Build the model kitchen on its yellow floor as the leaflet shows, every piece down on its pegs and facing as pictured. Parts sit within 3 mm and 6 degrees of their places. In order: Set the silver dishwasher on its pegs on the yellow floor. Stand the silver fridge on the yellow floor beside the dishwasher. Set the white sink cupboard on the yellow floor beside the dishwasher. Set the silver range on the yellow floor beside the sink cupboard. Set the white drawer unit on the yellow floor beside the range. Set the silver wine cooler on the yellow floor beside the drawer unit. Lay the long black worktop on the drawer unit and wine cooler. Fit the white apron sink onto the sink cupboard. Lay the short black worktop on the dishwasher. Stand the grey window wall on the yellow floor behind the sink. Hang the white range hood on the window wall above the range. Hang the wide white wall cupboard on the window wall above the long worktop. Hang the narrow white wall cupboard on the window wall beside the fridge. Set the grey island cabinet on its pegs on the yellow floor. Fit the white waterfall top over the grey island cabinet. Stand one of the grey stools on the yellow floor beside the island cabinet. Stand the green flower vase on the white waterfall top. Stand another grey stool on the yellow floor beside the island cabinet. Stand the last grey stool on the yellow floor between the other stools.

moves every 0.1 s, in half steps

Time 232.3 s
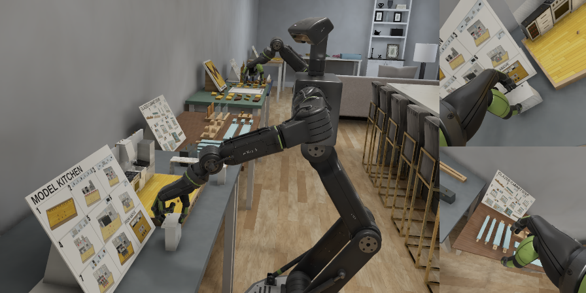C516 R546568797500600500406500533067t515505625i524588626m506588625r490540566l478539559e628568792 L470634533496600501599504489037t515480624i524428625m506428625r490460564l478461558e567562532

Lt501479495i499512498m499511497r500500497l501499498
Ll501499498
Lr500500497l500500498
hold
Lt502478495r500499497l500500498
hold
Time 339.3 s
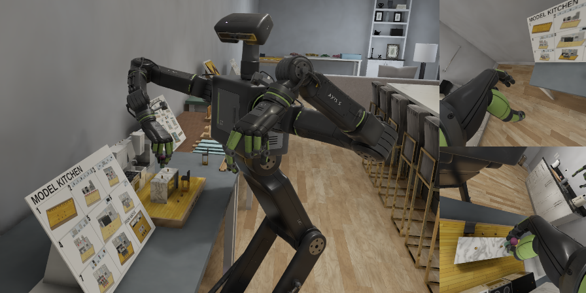C516 R456613598500600500577500436007t516534624i524556626m506557626r490543556l478542551e424546683 L519571473500600500581500558071t515497625i524410625m506410626r490460566l478461560e599564505

hold
R500500503
R502504501
R503510500
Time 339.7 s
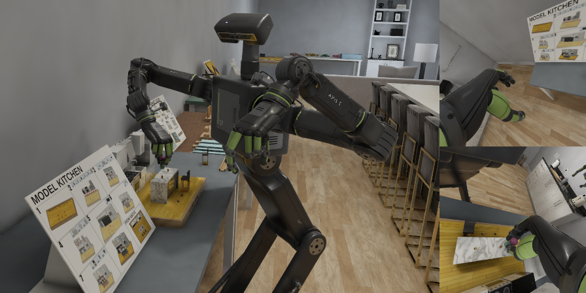C516 R456614598500600500577500436007t516534624i524556626m506557626r490543556l478542551e424546683 L519570473500600500581500558071t515497625i524410625m506410626r490460566l478461560e599564505

R502516497
R502520497
R503516500
R500510503
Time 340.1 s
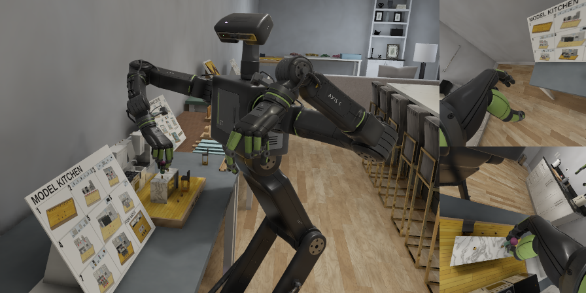C516 R456617597500600500577500436007t516534624i524556626m506557626r490543556l478542551e424548681 L519571473500600500581500558071t515497625i524410625m506410626r490460566l478461560e599564505

hold
hold
hold
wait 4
R500500503498498499500
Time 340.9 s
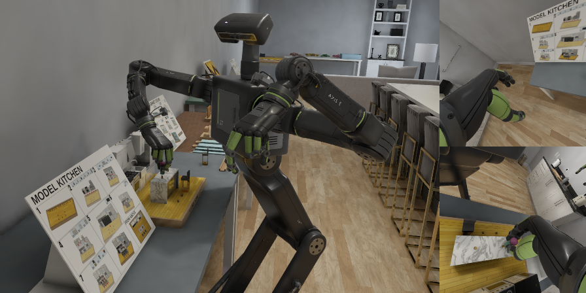C516 R456618597500600500577500436007t516534624i524556626m506557626r490543556l478542551e423549681 L519571473500600500581500558071t515497625i524410625m506410626r490460566l478461560e599564505

R499500504498498496500
R497502508499500494500
R497504508497502493500
R498506506
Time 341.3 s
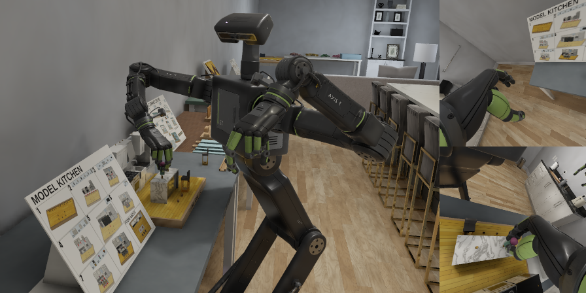C516 R456619597503600499577497436007t516534624i524556626m506557626r490543556l478542551e423551683 L519571473500600500581500558071t515497625i524410625m506410626r490460566l478461560e599564505

R500506503500500497500
R502508501
R500508500
R500510500
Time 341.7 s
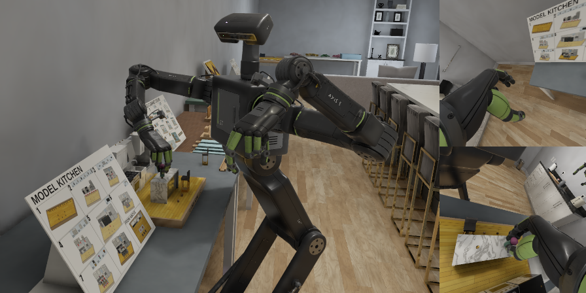C516 R456620598505600499577495436007t516535624i524556626m506557626r490543556l478542551e423553683 L519571473500600500581500558071t515497625i524410625m506410626r490460566l478461560e599564505

R502510501
R500508503
R500506503
Rt500510498i499495498
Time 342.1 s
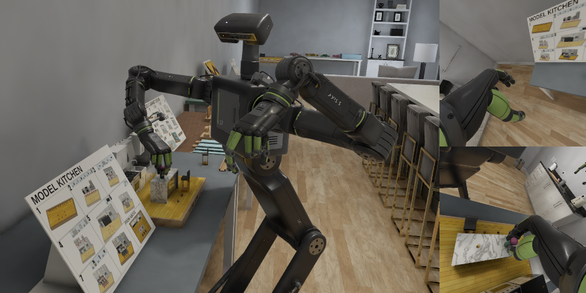C516 R456622597505600499577495436007t516534624i524556626m506556626r490543556l478542551e423554683 L519570473500600500581500558071t515497625i524410625m506410626r490460566l478461560e599564505

Ri499494498
Rt500512497m499494498
Rt500513496
Rt500510497i499496498m500496498
Rt500503499i499499499m500499499
Rt500498500i500501500m501502500
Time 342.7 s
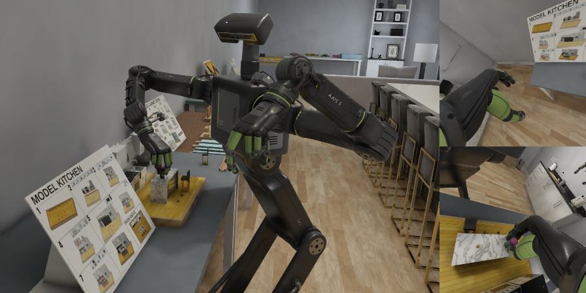C516 R456622597505600499577495436007t516534625i524556625m506556626r490543556l478542551e423554683 L519571473500600500581500558071t515497625i524410625m506410626r490460566l478461560e599564505

Rt500496500i500503500m500504500
Rt500495500i500505500m500506500
Rt500487499i501516500m500515499r500498503l500498503
Rt499491500i500513500m500512500r500497504l500499503
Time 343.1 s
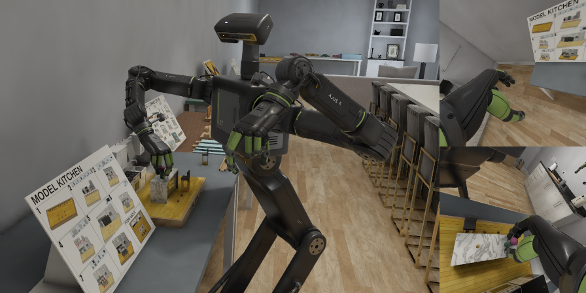C516 R456623597505600499577495436020t516527625i524562625m506563625r490543557l478542551e423554682 L519571473500600500581500558071t515497625i524410625m506410626r490460566l478461560e599564505

Rt499495500m500508500r500498507l501498506
Ri499502500l500499503
Rr500500504l501498503
Rr500500502l501499503
Rr500500502
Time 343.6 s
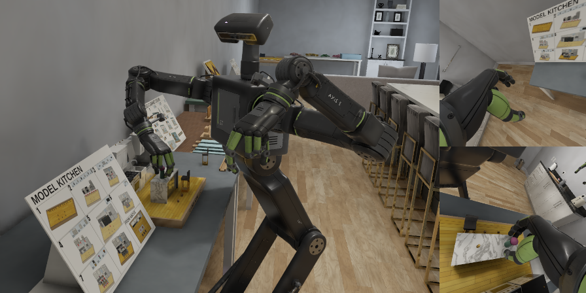C516 R456623597505600499577495436034t515522625i524571625m506571625r490540564l479539558e423554683 L519571473500600500581500558071t515497625i524410625m506410626r490460566l478461560e599564505

Rr500500502
Rl500500501
hold
Rt500496500i500504500m500504500
R500494503
R500486503
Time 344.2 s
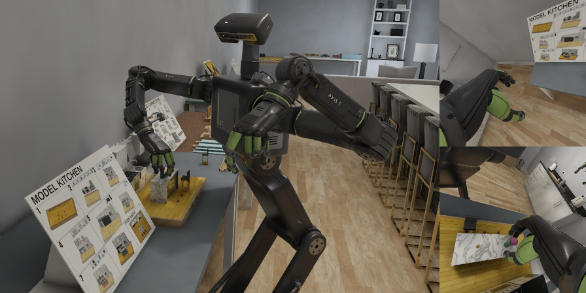C516 R456622597505600499577495436040t515519625i524575625m506575625r490540566l479539559e423554683 L519571473500600500581500558071t515497625i524410625m506410626r490460566l478461560e599564505

R503472502e503480500
R503456502e505472503
R500436503e507468507
R500420503e509466508
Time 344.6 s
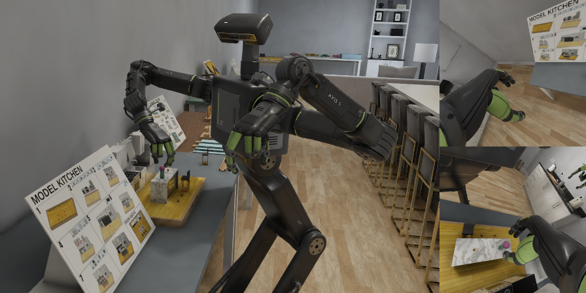C516 R456611597505600499577495436041t515518625i524575625m506575625r490540566l479539559e424549684 L519570473500600500581500558071t515497625i524410625m506410626r490460566l478461560e599564505

R500410503e510462510
R502404504e513458509
R500400503e513460506
R499404504e512464504
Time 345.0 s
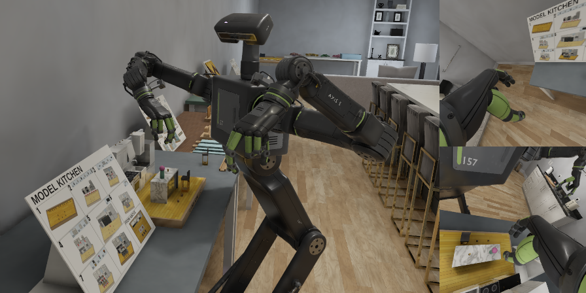C516 R456590597505600498577495436042t515518625i524575625m506575625r490540566l479539559e427540686 L519570473500600500581500558071t515497625i524410625m506410626r490460566l478461560e599564505

R491414503500504500500e513468506
R478430504500508500500e511476508
R453458508500516500500e510488514
R430488510500524500500
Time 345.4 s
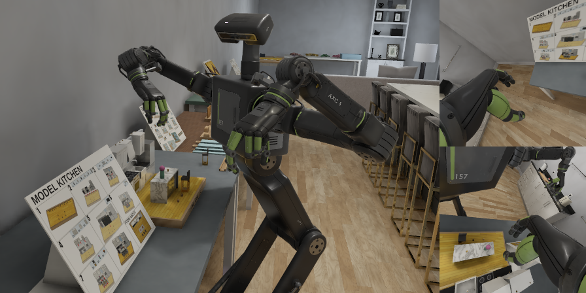C516 R448578598504600498571496429042t515518625i524575625m506575625r490540566l479539559e429535689 L519571473500600500581500558071t515497625i524410625m506410626r490460566l478461560e599564505

R409514512502534501500
R393532513500538503500
R385542515500540503500e502516518
R385542515500540503500
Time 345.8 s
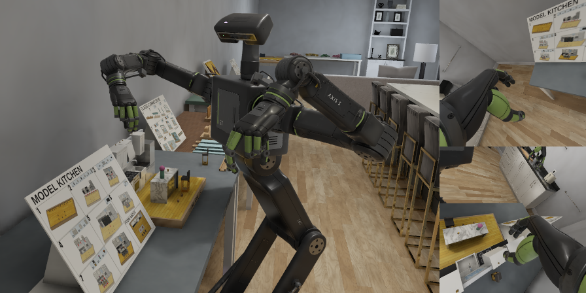C516 R428584600503600498551497414042t515518625i524575625m506575625r490540566l479539559e430539693 L519570473500600500581500558071t515497625i524410625m506410626r490460566l478461560e599564505

R386540513500542503500
R386542513502542501500
R386542513500540503500e492512490
R386542513500540503500e490512483
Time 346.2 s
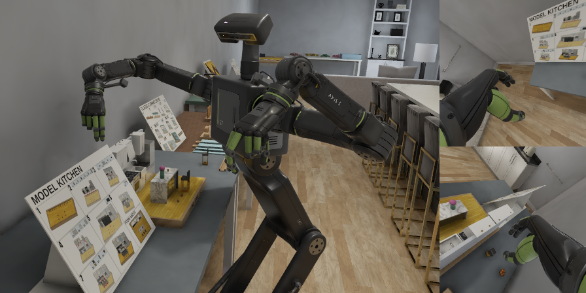C516 R399595603502600498518498402042t515518625i524575625m506575625r490540566l479539559e428543693 L519571473500600500581500558071t515497625i524410625m506410626r490460566l478461560e599564505

R386540513500540503500e487514476
R389544513503540502500e484516467
R405550510503534502500e486520468
R428556509500526503500e487526474
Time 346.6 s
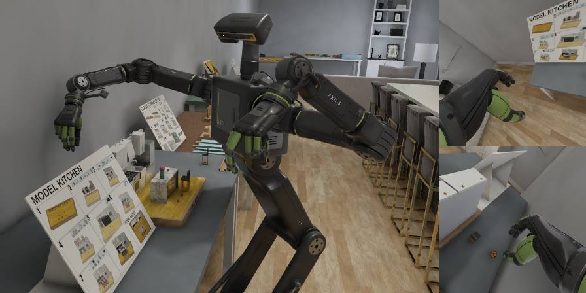C516 R378604605501600500493500400042t515518625i524575625m506575625r490540566l479539559e425547687 L519570473500600500581500558071t515497625i524410625m506410626r490460566l478461560e599564505

R454568507499518502500e488532479
R476578503499510502500
R492584501
R499582502
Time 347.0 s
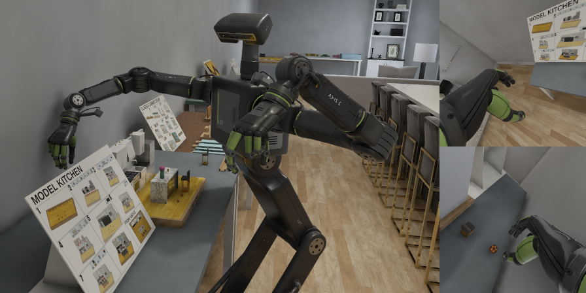C516 R371623606500600500484500401042t515518625i524575625m506575625r490540566l479539559e423555683 L519571473500600500581500558071t515497625i524410625m506410626r490460566l478461560e599564505

R502572501
R502558501
R502540501e496516492
R500524503
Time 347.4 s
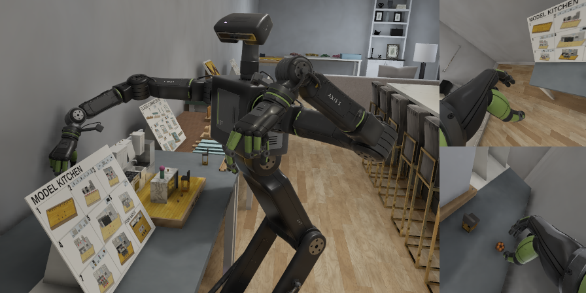C516 R371635606500600499484499401042t515518625i524575625m506575625r490540566l479539559e422562682 L519571473500600500581500558071t515497625i524410625m506410626r490460566l478461560e599564505

R500510503
hold
hold
R502502501
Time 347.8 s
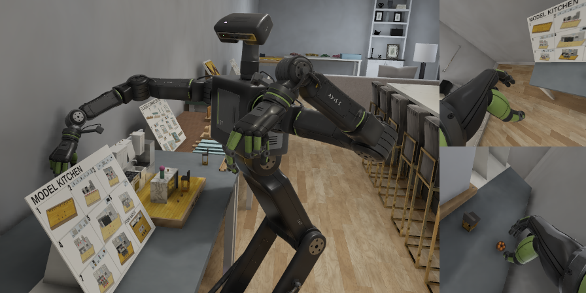C516 R371636606500600499484499401042t515518625i524575625m506575625r490540566l479539559e422563681 L519571473500600500581500558071t515497625i524410625m506410626r490460566l478461560e599564505

R500510503
R500518503
R502524501
R502518501
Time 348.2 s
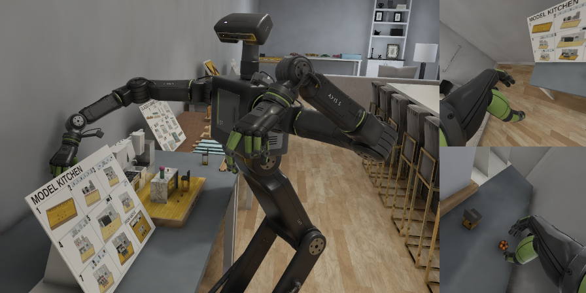C516 R371640605500600499484499401042t515518625i524575625m506575625r490540566l479539559e422565680 L519571473500600500581500558071t515497625i524410625m506410626r490460566l478461560e599564505

R500510503
hold
hold
hold
R500506503
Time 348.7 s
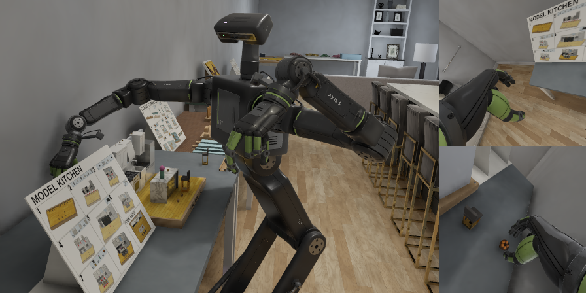C516 R371641605500600499484499401042t515518625i524575625m506575625r490540566l479539559e422566680 L519571473500600500581500558071t515497625i524410625m506410626r490460566l478461560e599564505

R500516503503500500500
R502530504
R502540504
R502536504
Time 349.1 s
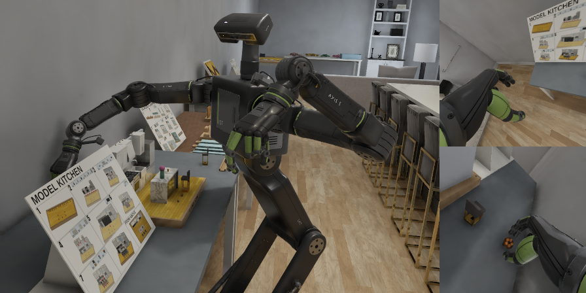C516 R371648606500600501484501401042t515518625i524575625m506575625r490540566l479539559e422570678 L519571473500600500581500558071t515497625i524410625m506410626r490460566l478461560e599564505

R502522501
R500510503
hold
hold
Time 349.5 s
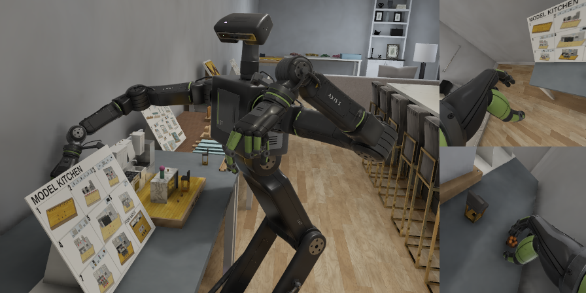C516 R372651606500600501484501401042t515518625i524575625m506575625r490540566l479539559e422573678 L519571473500600500581500558071t515497625i524410625m506410626r490460566l478461560e599564505

hold
Rt500507500i500495500m500495500
hold
Rt500507500i500495500m500495500
Rt500505500i500495500m500495500
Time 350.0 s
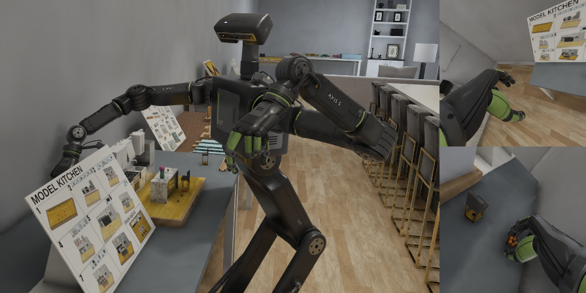C516 R372651606500600501484501401029t515525625i524570625m506570625r490540566l479539559e422573678 L519571473500600500581500558071t515497625i524410625m506410626r490460566l478461560e599564505

Rt500503499i500498499m500498499
Rt500505498i500497499m500497499r500500498l500501498
Rt500502500i500499500m500499500r500500499l500501500
Rt500503500i500498500m500498500r500500498l500500499
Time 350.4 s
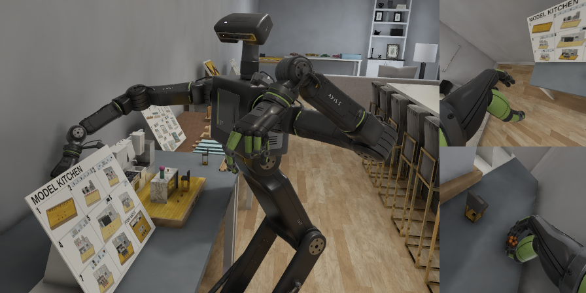C516 R372651606500600501484501401022t515530624i524567625m506567625r490540565l479539558e422572678 L519571473500600500581500558071t515497625i524410625m506410626r490460566l478461560e599564505

Rt500502500r500500498l500500498
Rt500499500i500501500m500501500r500500501l500500501
Rt500497500i500500501m500500501
hold
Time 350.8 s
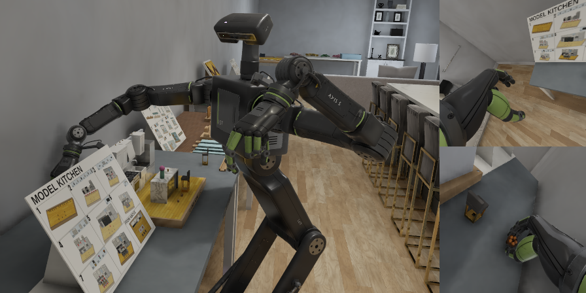C516 R372651606500600501484501401023t515529624i524567626m506567625r490540565l478539559e422572678 L519571473500600500581500558071t515497625i524410625m506410626r490460566l478461560e599564505

Ri500499500m500499500
hold
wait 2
R502496501
R502490501
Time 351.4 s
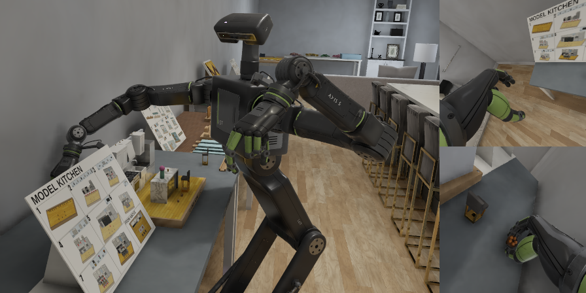C516 R372651606500600501484501401023t515528624i524566625m506566625r490540566l478539560e422572678 L519571473500600500581500558071t515497625i524410625m506410626r490460566l478461560e599564505

R500482503
R500464503e500474507
R502444504e499460512
R502422501e501454516
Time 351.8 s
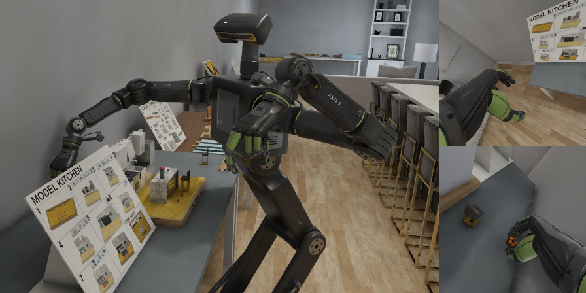C516 R372642606500600501484501401023t515528624i524566625m506566625r490540566l478539560e422567680 L519571473500600500581500558071t515497625i524410625m506410626r490460566l478461560e599564505

R503410502e502450514 Le500496500
R502402501e502448511
R500400503e505450511
R500398503e508450510
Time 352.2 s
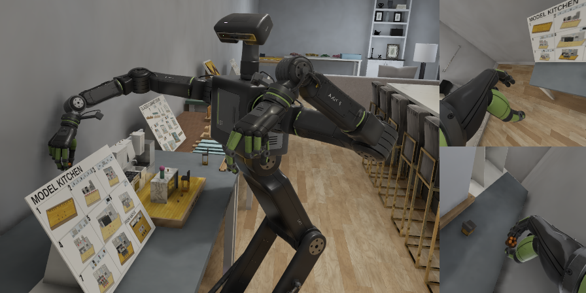C516 R371620606500600501484501401023t515528624i524566625m506566625r490540566l478539560e423556683 L519570473500600500581500558071t515497625i524410625m506410626r490460566l478461560e599564505

R503400502e507454507
R512408504500496497500e510460510
R523414506498492499500e509462511
R548430509500484500500
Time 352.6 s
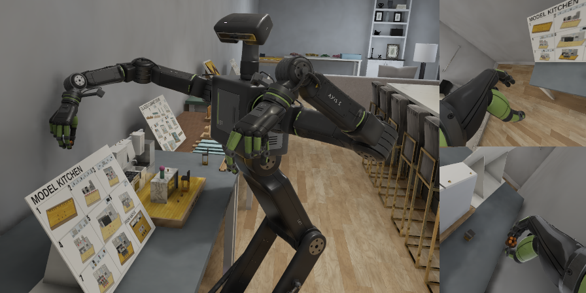C516 R375601606500600500488500401023t515528624i524566625m506566625r490540566l478539560e425546686 L519571473500600500581500558071t515497625i524410625m506410626r490460566l478461560e599564505

R575442511500476500500
R600460514500468500500
R616470515500460500500e523488548
R623476515500456500500e522490542
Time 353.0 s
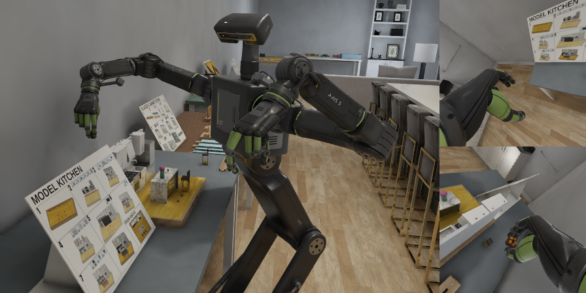C516 R397592609499600501514501401023t515528624i524566625m506566625r490540566l478539560e430542696 L519570473500600500581500558071t515497625i524410625m506410626r490460566l478461560e599564505

R623476515498458499500e520496538
R626476515498458499500e519498533
R626476515500456500500e516496526
R626478515501456498500e512496518
